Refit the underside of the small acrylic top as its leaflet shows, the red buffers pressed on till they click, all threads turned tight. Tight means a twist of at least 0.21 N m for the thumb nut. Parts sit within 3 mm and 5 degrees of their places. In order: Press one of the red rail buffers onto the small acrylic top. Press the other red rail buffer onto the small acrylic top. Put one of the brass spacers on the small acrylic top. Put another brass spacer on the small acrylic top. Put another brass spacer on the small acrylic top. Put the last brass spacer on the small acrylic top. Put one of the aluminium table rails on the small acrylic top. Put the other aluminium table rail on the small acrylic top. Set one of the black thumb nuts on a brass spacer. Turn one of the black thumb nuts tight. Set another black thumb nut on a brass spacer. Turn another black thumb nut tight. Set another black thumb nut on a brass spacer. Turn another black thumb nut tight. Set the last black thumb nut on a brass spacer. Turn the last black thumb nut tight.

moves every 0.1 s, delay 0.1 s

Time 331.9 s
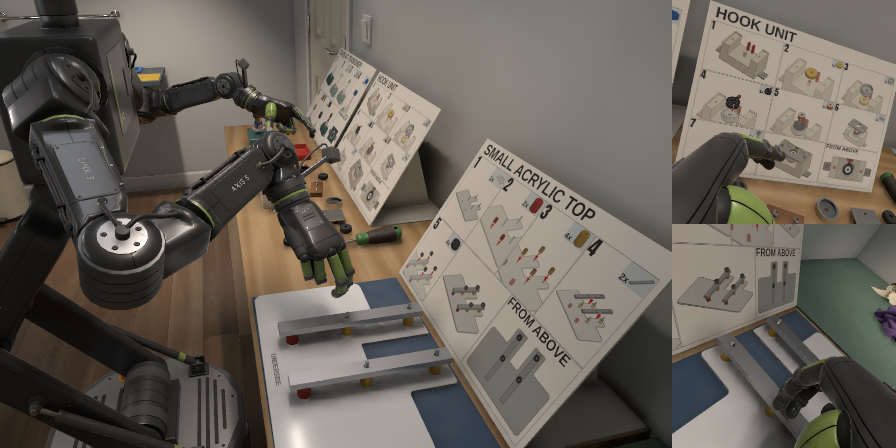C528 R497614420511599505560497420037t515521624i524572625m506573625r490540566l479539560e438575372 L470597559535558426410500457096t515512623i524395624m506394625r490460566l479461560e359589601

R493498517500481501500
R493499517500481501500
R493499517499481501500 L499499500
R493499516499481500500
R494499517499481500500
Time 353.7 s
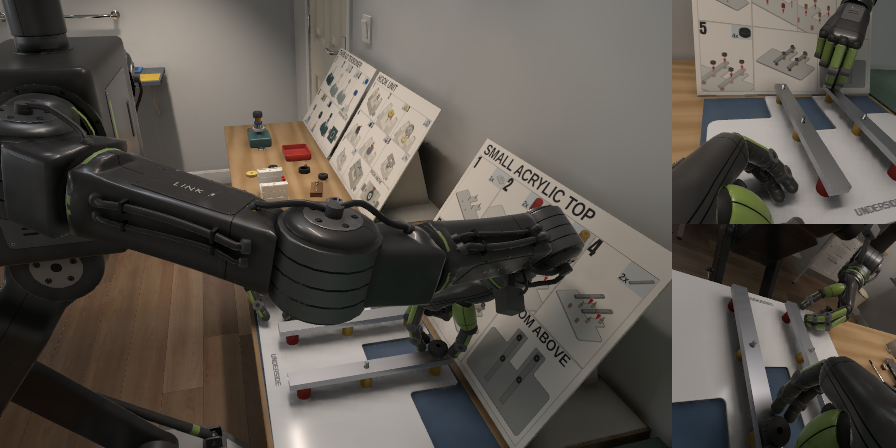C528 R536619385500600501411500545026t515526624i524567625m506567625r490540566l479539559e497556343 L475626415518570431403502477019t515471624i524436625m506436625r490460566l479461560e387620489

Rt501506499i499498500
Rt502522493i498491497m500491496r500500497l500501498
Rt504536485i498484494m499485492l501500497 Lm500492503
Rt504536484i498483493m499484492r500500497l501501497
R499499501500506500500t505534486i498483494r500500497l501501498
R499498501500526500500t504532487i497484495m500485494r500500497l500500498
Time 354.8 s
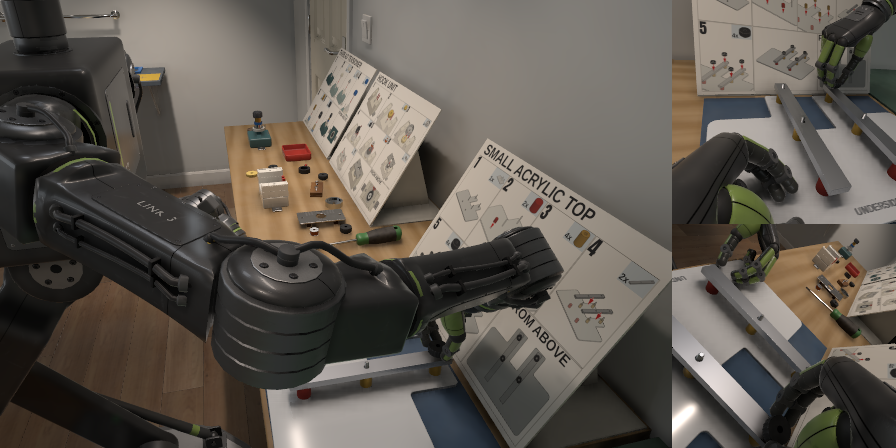C528 R536620385501600499468501595019t515530624i524564625m506563625r490540559l479540553e487556323 L475626415518570431403502477020t515471624i524436625m507435625r490460566l479461560e387620489

R501498500501543500500t501515495i499492497e481486476
R501498500501536500500t501515496i498492498r499501499l500501499 Lm499492504
R501498501500534500500
R500498501500532500500t502518494i498490497m499491496
R500498501500529500500t502519494r500501499e497490496
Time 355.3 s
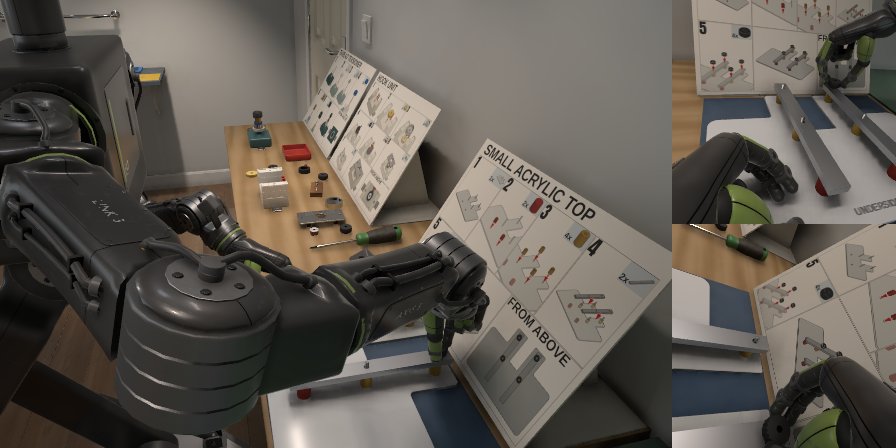C528 R535620385500600499545501589020t515529624i524564625m506564625r490542557l478542551e478550311 L475626415518570431403502477020t515471624i524436625m506435625r490460566l479461560e386620489

R501498501500529500500t502518494m500492497
R501498501500530500500t502519494m500491497r500501499 Lm500493503
R501498501501534500500
R501499501501537500500e508505508
R501499501500540500500
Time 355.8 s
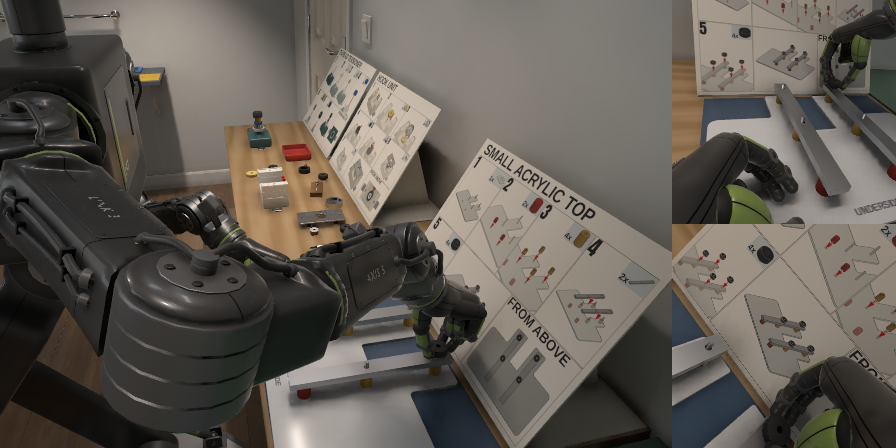C528 R535620385500600499587500550020t515529624i524564625m506564625r490543556l478542551e477549310 L475626415518570431403502477020t515471624i524436625m506435625r490460566l479461560e386620489

R501499501500547501500
R501499501500553501500
R501499501500554501500t502518495i498492498m500492497e527509538
R501500501500553501500
R501500501499554501500
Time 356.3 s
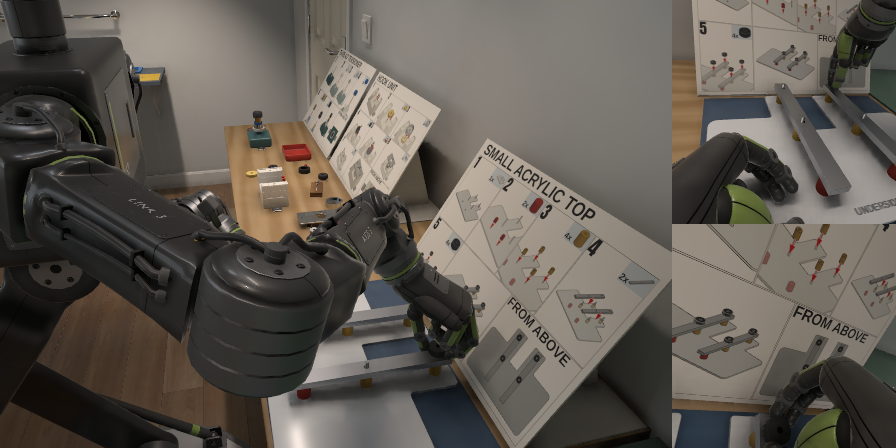C528 R536620385500600501593500464020t514529624i524564625m506563625r490543556l478542551e488554324 L475626415518570431403502477020t515471624i524436625m506435625r490460566l479461560e387620489

R500500501499555502500e520510544
R499501501500554502500t503517495i499494498m500494497e518494540
R499501501500543502500t503516495e514487532
R499500501499522502500t503515496
Rt503515495i499492497m500492497
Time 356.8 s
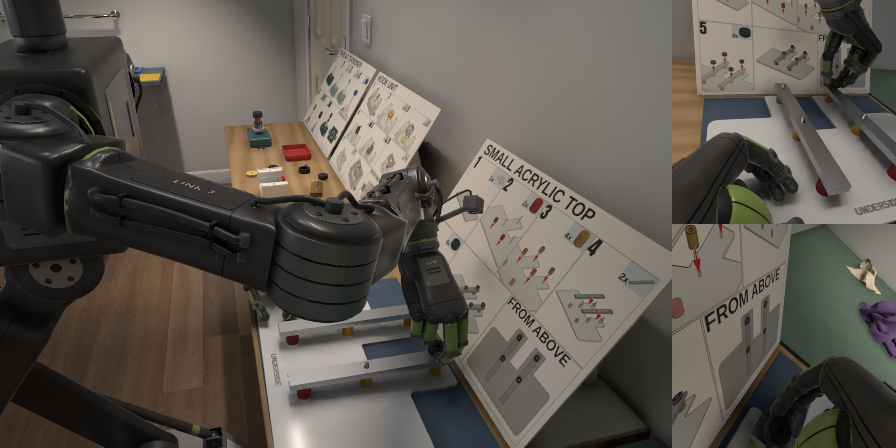C528 R536620385501600500525500403020t514529624i523564625m506564625r490543556l478542551e497555344 L475626415518570431403502477020t515471624i524436625m506435625r490460566l479461560e387620489

R499500500500501501500t503518495i499490497m500491497
Rt503519494m500490497 Lm499493504
Rt503521493i498489497m500490496
hold
Rt503520494i498490497
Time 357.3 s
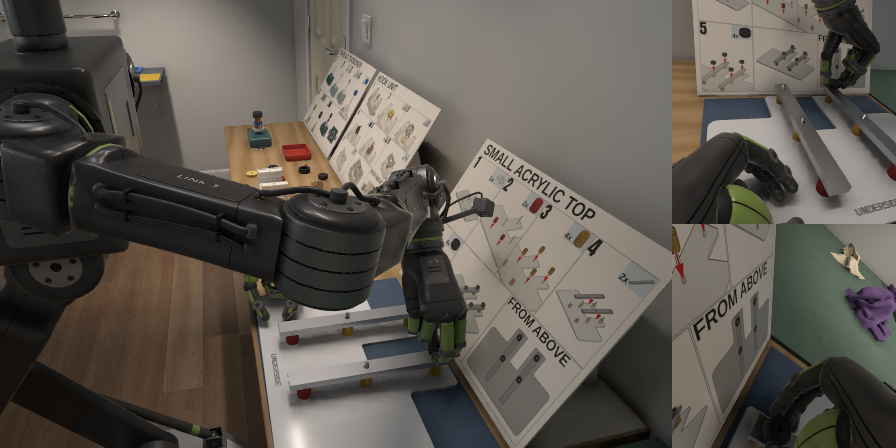C528 R536620385500600500519500402020t514529624i524564625m506564625r490543556l478542551e498555345 L475626415518570431403502477020t515471624i524436625m506436626r490460566l479461560e387620489

R500500502
hold
Rt503518494
Lm499492503
hold
Rt502514496i499492498m499493498
Rt501505499i500497499m500497499
Rt500499500i500501500m500501500
Rt500497500i500503500m501503500
Rt500495500i499504500m500504500 Lm500493502
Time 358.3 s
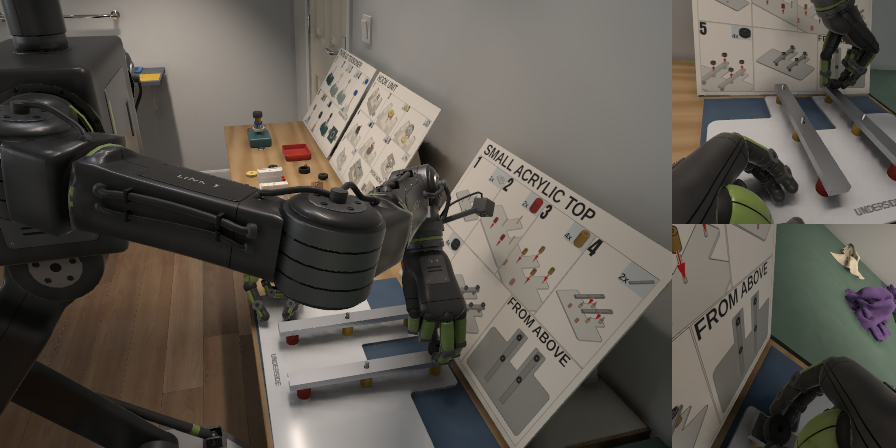C528 R536620385500600500519500402023t514529624i524566625m506566625r490543556l478542551e498555346 L475626415518570431403502477020t515471624i524436625m506436626r490460566l479461560e387620489

hold
Ri500502500m500502500
hold
R500499500500498500500r500500503l501498502
R500499500500480499500r500499504l500499503 L499505500m499493503
R501498500500459499500r500498507l501498506e493487474 L499504500
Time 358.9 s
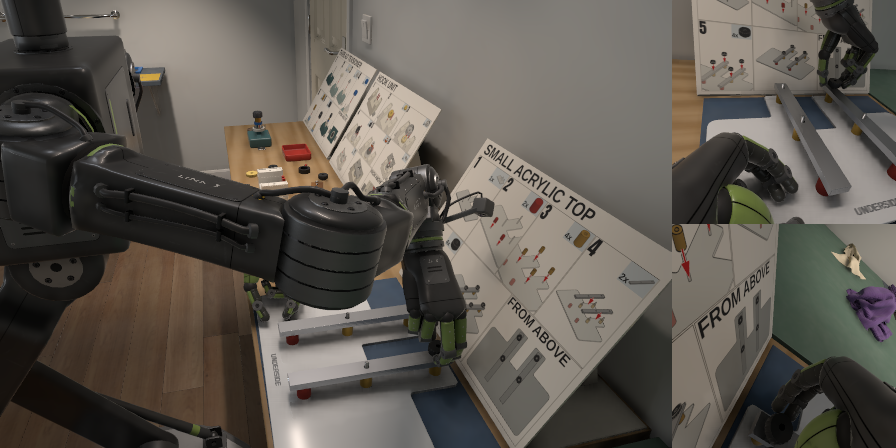C528 R536620386499600500521500402031t514524624i524570625m506570625r490542556l478541551e498555346 L475626415517570431403501477020t515471624i524436625m507435625r490460566l479461560e387620489

R500498500500449499500l500499505
R499498500500447499500t501499500r500499505
R499499500500447499500r500500502l500500502e480487459
R499499500500446499500r500500502l500500502 Lm500494504
R499498500500447499500
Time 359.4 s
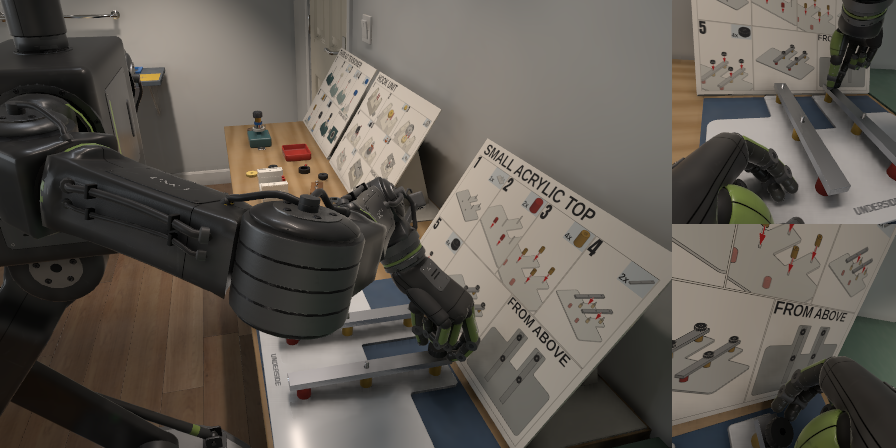C528 R536620386500600500590500456032t515523624i524570625m507570625r490540564l478539558e491548328 L475626415517570431403501477020t515471624i524436625m506435625r490460566l479461560e387620489

R500498499500448499500e474493466
R500499499500452499500r500500501
R500499499500459499500e487486485 L500505500e500500501
R501499500501464500500 Le501500500
R502499500501469500500 Lm499494502
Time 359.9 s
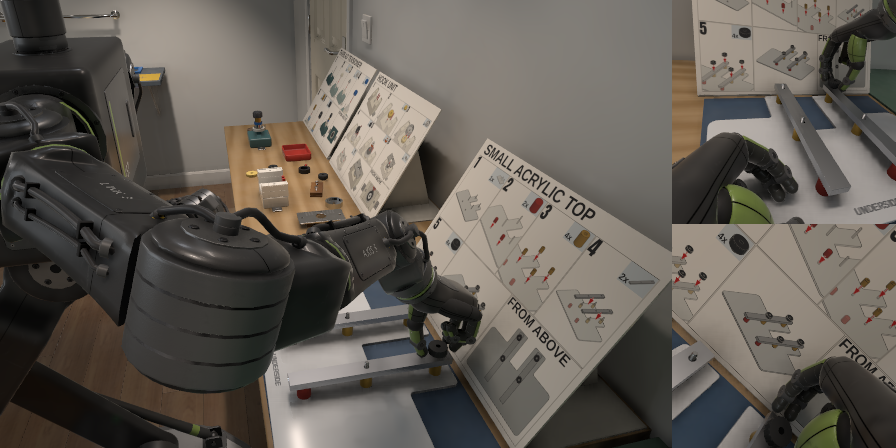C528 R535620386500600499589501545032t515523624i524570625m507570625r490540566l478539559e480543313 L475626415518570431403502477020t515471624i524436625m506435626r490460566l479461560e387620489

R501499500500473500500
R501499500500475500500
R501499500500475499500e501508500
R501499500500473499500e500518500
R500500500500471500500e501525502 Lm500494502
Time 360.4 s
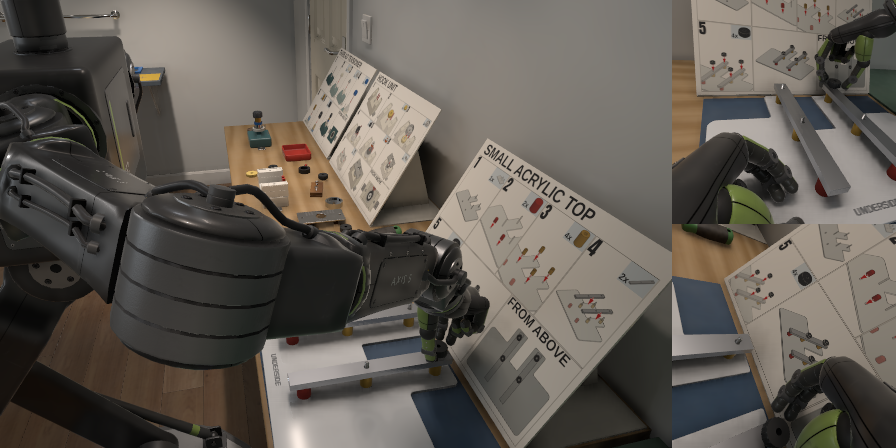C528 R536620385500600499555500584032t515523624i524570625m507570625r490540566l478539559e480541312 L475626415517570431403501477020t515471624i524436625m506435626r490460566l479461560e387620489

R499500501500469500500e503528505
R500499500500465500500e508526512
R500500500500456500500
R499501501500449499500 Lm500495503
R500500502500446499500
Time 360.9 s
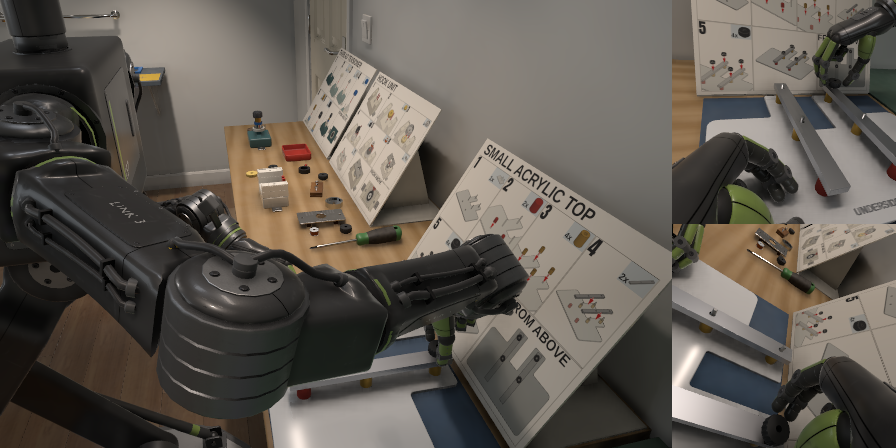C528 R536620385500600500493500600032t515523624i524570625m507570625r490540566l478539559e484554318 L475626415517570431403501477020t515471624i524436625m506435625r490460566l479461560e387620489

R500500501499446499500
R499500501499446499500e525497550
R500499501499455499500
R501498501499475500500
Lm499494502
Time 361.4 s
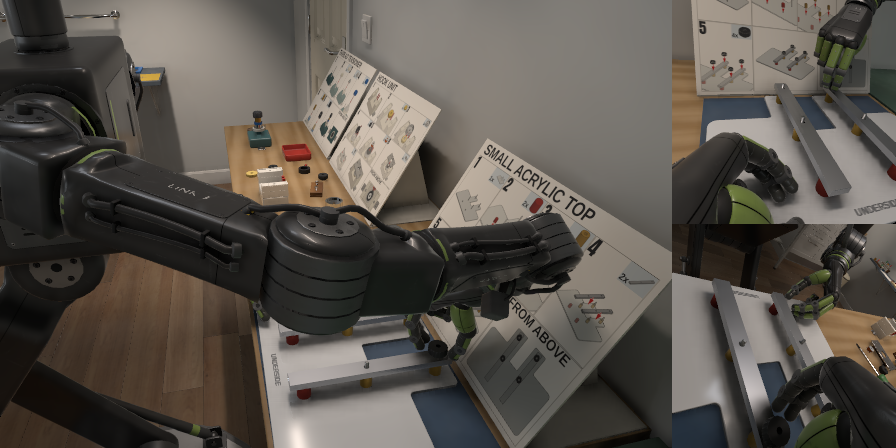C528 R536620385500600502414499551032t515523624i524570625m507570625r490540566l478539559e496556341 L475626415517570431403501477020t515471624i524436625m507436625r490460566l479461560e387620489

hold
R499499500499500499500
hold
hold
Rt500504500i500495500m500495500
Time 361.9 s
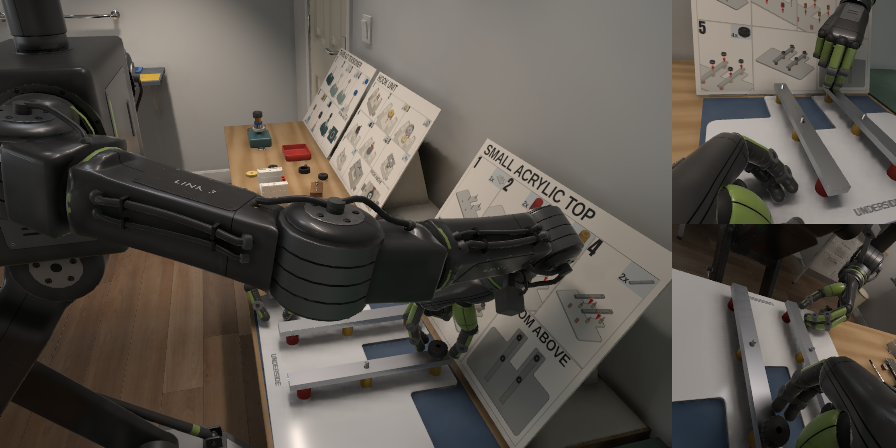C528 R536620385500600501411500545032t515523624i524570625m507570625r490540566l478539559e497556344 L475626415517570431403501477020t515471624i524436625m506435625r490460566l479461560e387620489

hold
Rt500504500i500495500m500495500
Rt500504500i500496500m500496500
Rt501511497i499494498m500495498r500500499 Lm499495503
Rt502526491i498487496m499488495r500500497l501500498
R500500500500508500500t504534485i497483493m499485492
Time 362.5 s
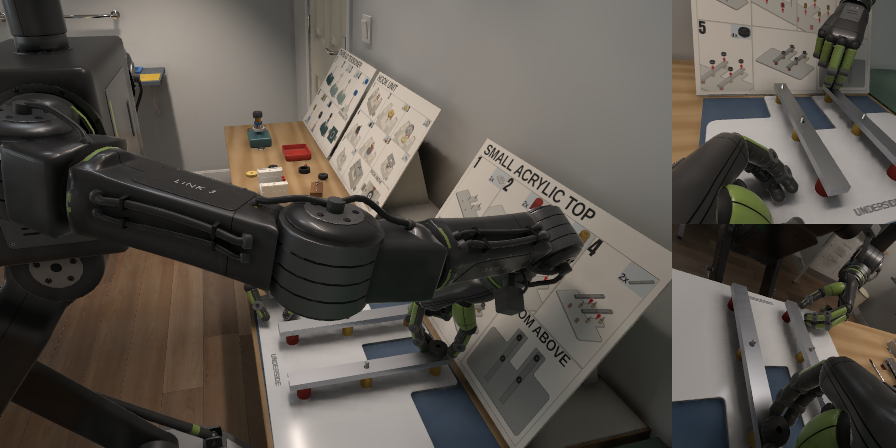C528 R536620385500600501411500545022t515527624i524564625m507564625r490540566l478539559e497556344 L475626415517570431403501477020t515471624i524436625m506436625r490460566l479461560e387620489

R500499500500529500500t504531488i498485495m499487494r500500497l501501497e491496473
R499498499500546500500i497483494m499487494r500500497
R499498499500552501500t504527490i498484495m500488495l501500498
R500498499501554501500t504524491i498486495m500489496r500500497l500500498
R500498499501554500500t504522493i498487496m500491497l500500498e470491456 Lm500494502
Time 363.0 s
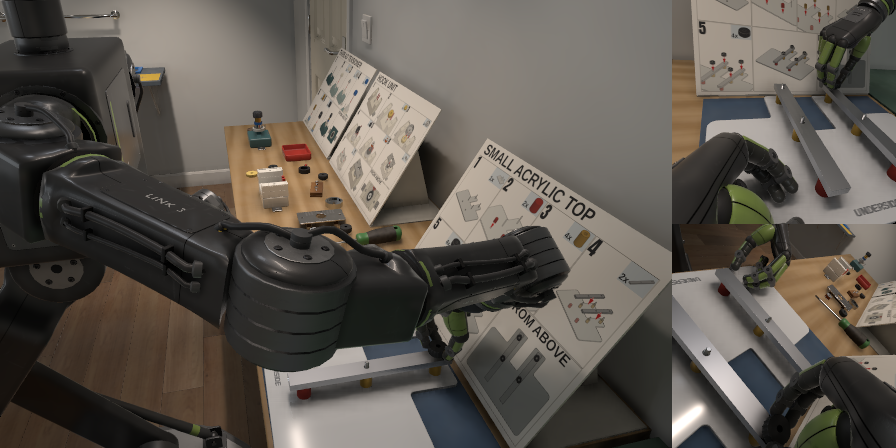C528 R536620385500600499459500591019t514529624i524564625m506563624r490540561l479540556e491555328 L475626415517570431403501477020t515471624i524436625m506436625r490460566l479461560e387621489

R500497499500551500500t504519494i497489497m499491497r500501497l500500498
R500498500500541500500t504517495i498490497m500492497r500501497l500501498e485479479
R500498501500534499500t504515496i498490497m500493497l500501498e491473487
R500498500500531499500t503514496r500501498l500501498e495474492
R500498501501528500500t502513496i498491497
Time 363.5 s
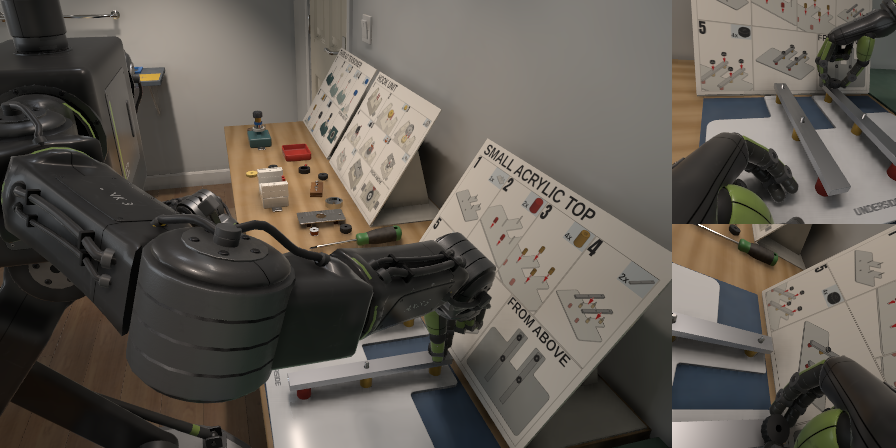C528 R536620385500600499538501592020t515529624i524565625m506563625r490541557l478541552e480546313 L475626415517570431403501477020t515471624i524436625m506435625r490460566l479461560e387620489

R499498501501526500500m500495498l500501499e500482501
R499498501500525500500t502514496m500494498r499501499
R499498501500525501500t502518495i499489497m500493497
R499499501500527501500t503519494i498488496m500491496
R499499501500531500500 Lm499495503
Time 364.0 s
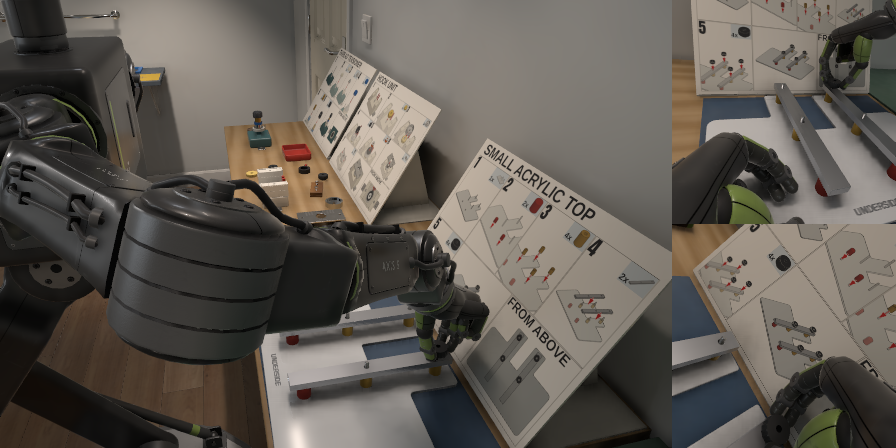C528 R536620385500600500577501564020t514529624i524564625m506563625r490542556l478542551e480539312 L475626415517570431403501477020t515471624i524436625m506435625r490460566l479461560e387620489

R499498501500535500500m500492497r500501500
R500498501500540500500e512507512
R500499502500547500500
R500499502500552501500e525507532 Lm500495503
R500499502500554501500
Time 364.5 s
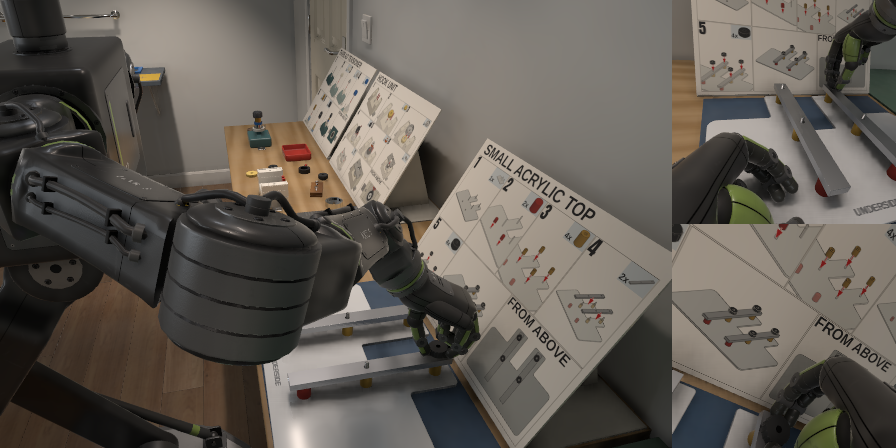C528 R536620385500600500600500494020t514529624i523564625m506563625r490543556l478542551e485544318 L475626415517570431403501477020t515471624i524436625m506435625r490460566l479461560e387620489

R500500502500554501500e525507541
R499500502500554501500t505519494i499490497
R499500502499554502500
R500500502500555502500e514514538
R499500502500544502500
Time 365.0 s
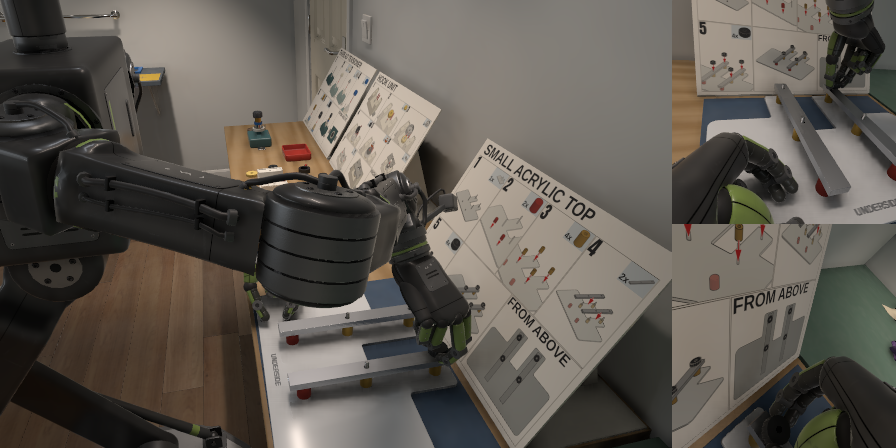C528 R536620385500600500548500412020t514528624i524564625m506563625r490543556l478542551e496549338 L475626415517570431403502477020t515471624i524436625m507435626r490460566l479461560e387620489

R499500502500523502500 Lm499495502
R500500502500507501500
hold
R499500502500500501500t505518495m499493497
Rt503510498i499494499m500496499
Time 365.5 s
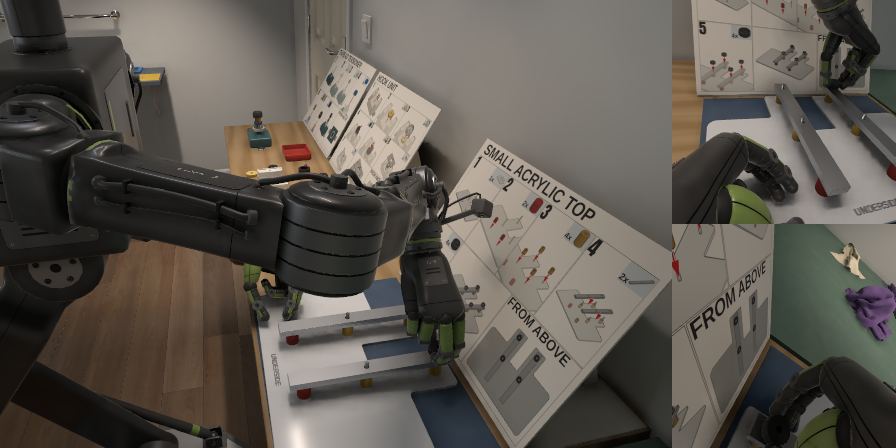C528 R536620385501600500519500402020t514529624i524564625m506563625r490543556l478542551e498552346 L475626415517570431403501477020t515471624i524436625m506435626r490460566l479461560e387620489

Rt500501500i500499500m500499500
Rt500498500i500502500m501502500
Rt500496500i500504500m500504500 Lm500496502
Rt500496500i500504500m500504500
Rm500503500
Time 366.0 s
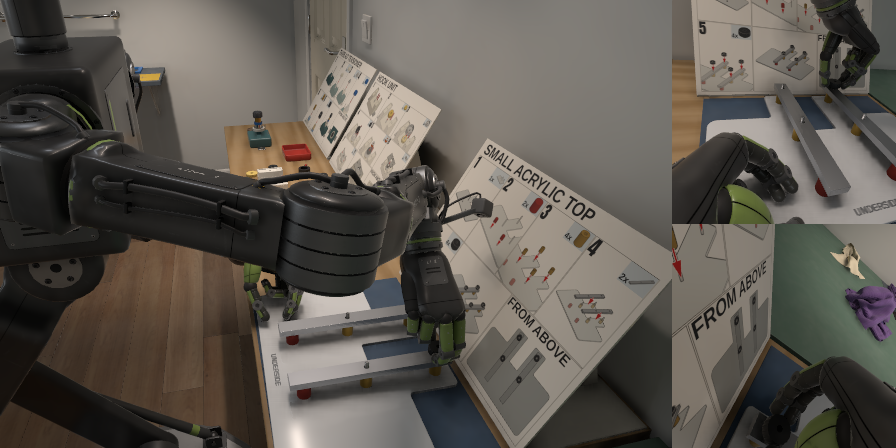C528 R536620385500600500519500402026t514526624i524567626m506566625r490543556l478542551e499552346 L475626415517570431403501477020t515471624i524436625m506435626r490460566l479461560e387620489

hold
R499500500
R500499500500490500500
R500499500500469500500m500502500r500500503l500500502 Lm499495501
R500498499500453499500t501500500l500500503e491486471
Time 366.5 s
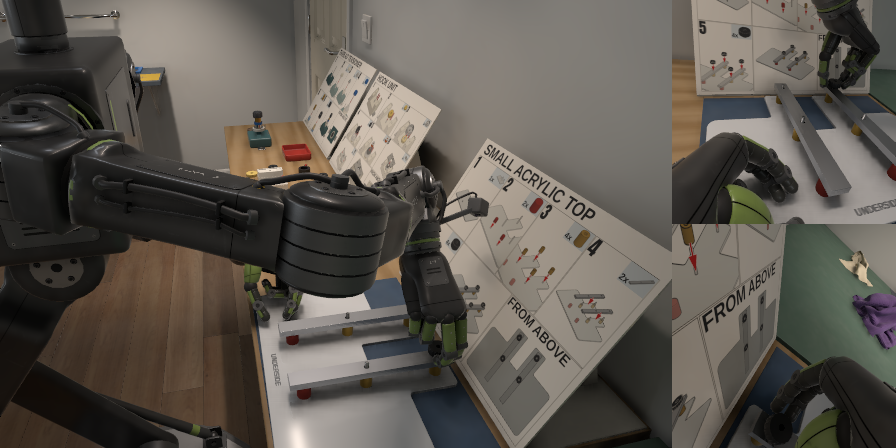C528 R536620385500600500532500405031t514523624i524569626m506568625r490543556l478542551e498551345 L475626415517570431403501477020t515471624i524436625m507436625r490460566l479461560e387620489

R499498499500447499500i499501500r500498506l501498505
R499498500500447499500r500499504l500499503
R499498500500447499500r500500503l501497504e478491460
R500499500500447499500r500500502 Lm499496503
R500498500500447499500r500500502l501499503e474491463
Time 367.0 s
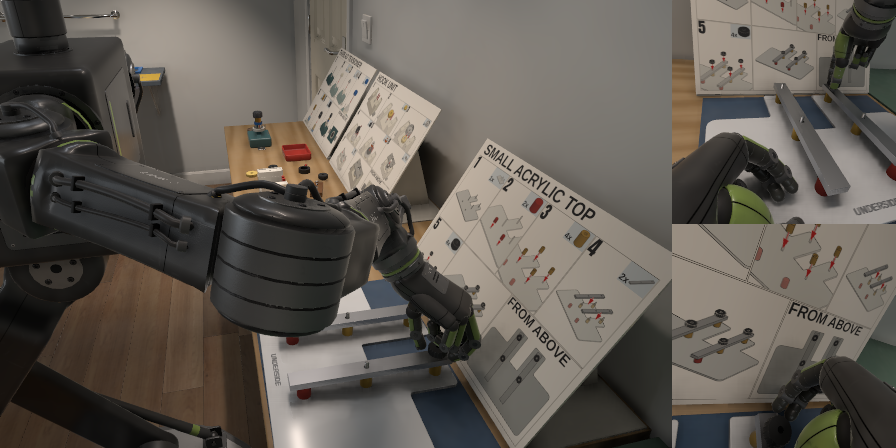C528 R536620385499600499597500475032t515523624i523570626m506570625r490542562l478540557e490545326 L475626415517570431403501477020t515471624i524436625m506435625r490460566l479461560e387620489

R499499499500450499500
R500499500500456499500r500500501e483488481 Lm499496502e499500500
R501499500500461500500r500499501l500500501
R501498500501467500500
R501499500501473500500r500499501e499488500
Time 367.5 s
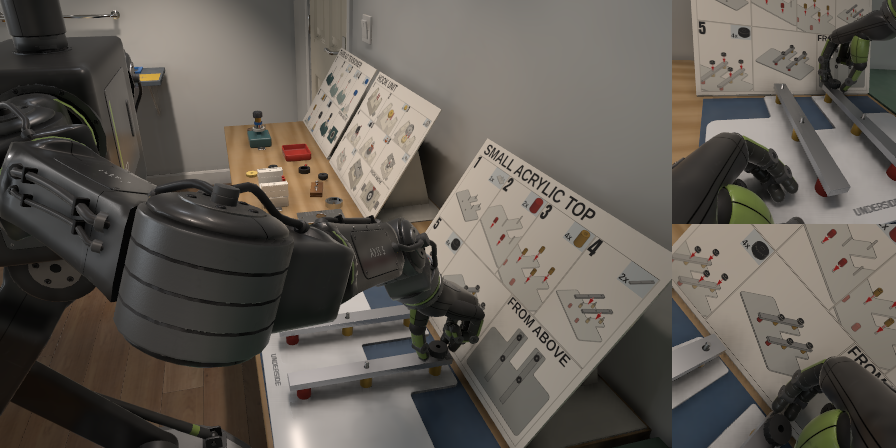C528 R535620385500600499583501556032t515523624i523570626m506570625r490541565l479539559e480540313 L475626415517570431403501477020t515471624i524436625m506435625r490460566l479461560e387620489

R501499500500477500500r500499501 Lm500497502
R501498501500478499500
R501499500500478499500e500513499
R500500500500475500500e498526495
R499500500500472500500e499528499
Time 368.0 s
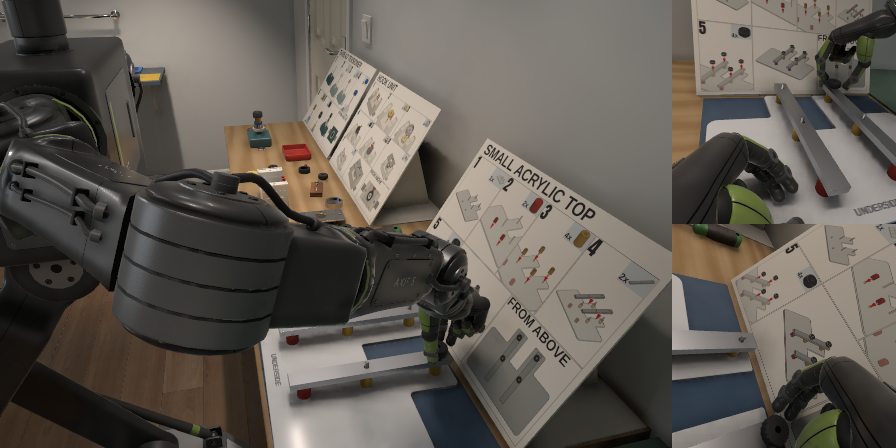C528 R536620385500600499551500586032t515523624i523570626m506570625r490540566l478539560e480538313 L475626415517570431403501477020t515471624i524436625m506436625r490460566l479461560e387620489

R500499500500470500500e503526504 Le500501500
R499499501500466500500
R499499501500459499500
R500500501500452499500
R500501501500448499500
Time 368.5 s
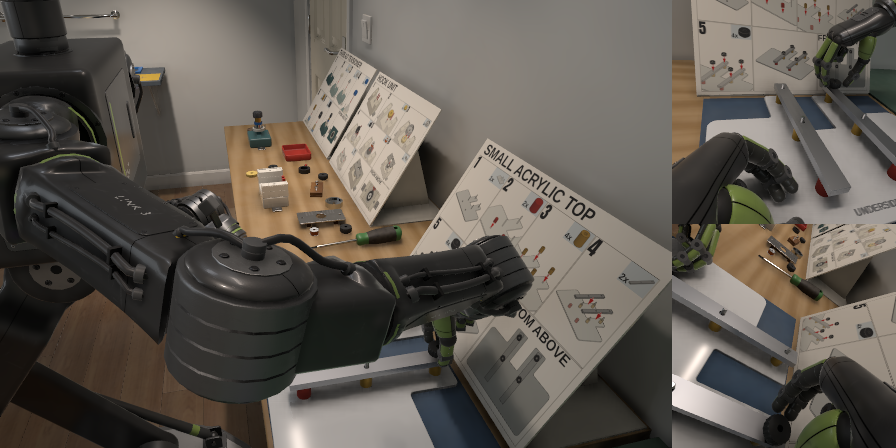C528 R535620384500600500486500599032t515523624i523570626m506570625r490540566l478539560e484551317 L475626415517570431403501477020t515471624i524436625m506436625r490460566l479461560e387621489

R500501501500447499500
R499500501499447499500 Lm499496503
R499500501498451499500e521496548
R500499501498470500500
hold
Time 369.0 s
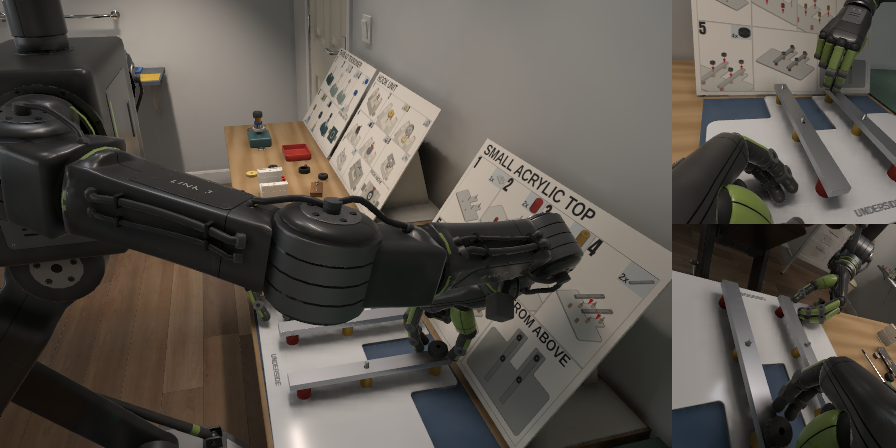C528 R536620385500600502412499548032t515523624i523570626m506570625r490540566l478539560e496554341 L475626415517570431403501477019t515471624i524436625m506436626r490460566l479461560e387620489

hold
Lm500495502
hold
Rt500501500i500498500m500499500
Rt500504500i500494500m500495500 Lm499495502
hold
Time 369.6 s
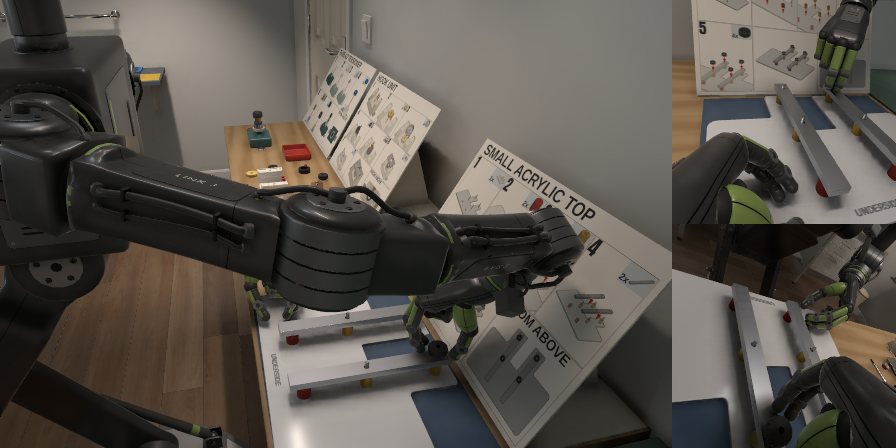C528 R536620385500600500411500545031t515524624i523569626m506570625r490540566l478539560e498554344 L475626415517570431403501477019t515471624i524436625m507436626r490460566l479461560e387620489

Rt500504500i500494500m500495500
Rt500504500m500496500 Lm499494501
Rt500501500m500499500
Rt501515496i499492497m499493497r500500499l501500498
Rt503527490i498486495m499488494r500500497 Lm500495502
Rt503527490i498486495m499487494l501500497
R499499501500513500500t503525491m500488495r500500497
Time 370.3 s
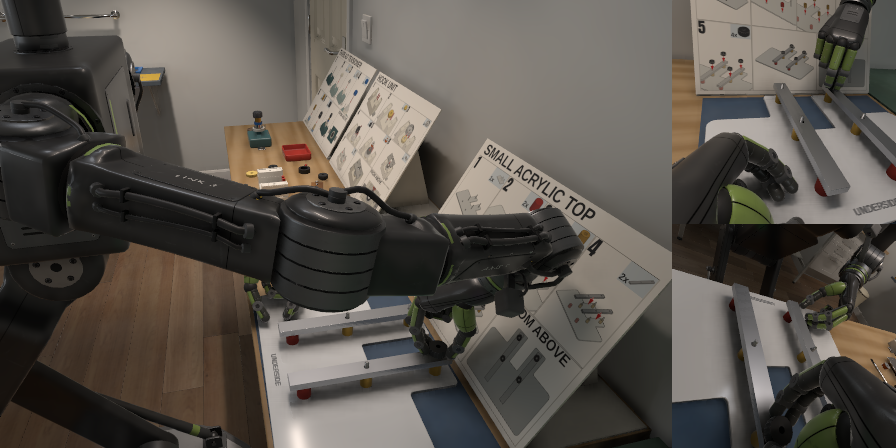C528 R536620384500600500411500546019t515529624i524563625m506564625r490540564l479539558e498554344 L475626415517570431403501477020t515471624i524436625m506435624r490460566l479461560e387620489

R499498500500535500500t502523492r500500497l501500497e488498466 Lm500496503
R499498500500549500500t502521493i498487496m500490496
R500498500500553500500t502519494i498488497m500490497r500500497l500500498e474495451
R500498500501554500500t503517495i498490497m500491497r500501497l500500498 Lm499495503
R500498499501554500500t503516495m500492497l500500498e471490459
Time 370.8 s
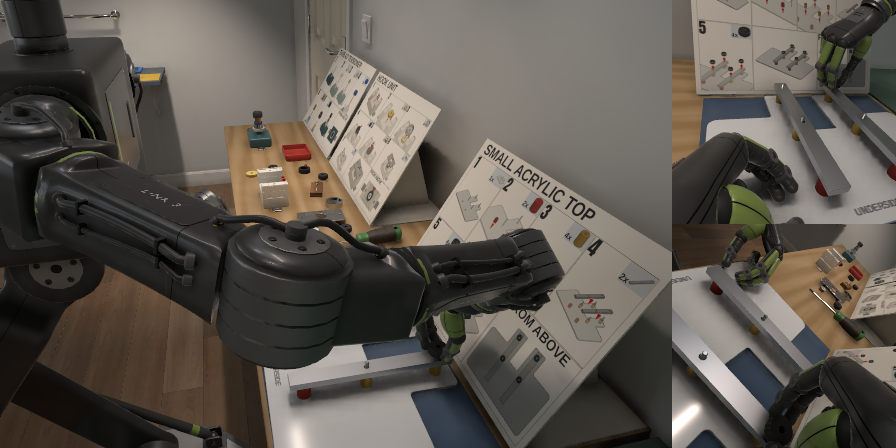C528 R535620385500600499466501594019t514529624i524563626m506565625r490540560l479539554e490553327 L475626415517570431403501477020t515471624i524436625m507435625r490460566l479461560e387621489

R500497500501548500500t502513496i498491497m500493497r500501498l500501498e479483471
R501498500500538499500t502512497i498492498m500493498r500501498e488475483
R501498500500532499500t502510498l500501499
R501498500500529500500l500501499e496477496 Le500499500
R500498500500527500500m499494497r499501499 Lm499496502
